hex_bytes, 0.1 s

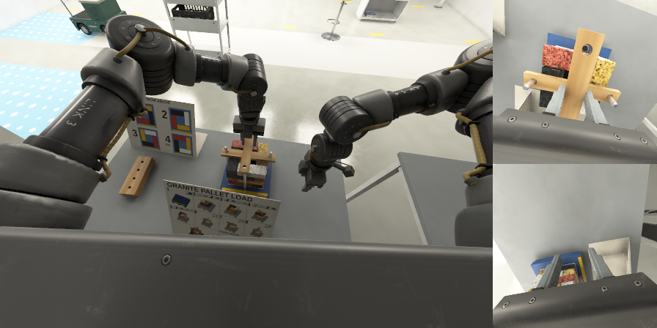R 212 541 254, 0 100 0, -15 0 -99, 50. L 10 530 424, 0 100 0, 99 0 -15, 35. Base. Camera 797, 0 86 52, 100 0 0

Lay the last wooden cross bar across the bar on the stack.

8008008008008008008AE80380183B800800800FFF800800800
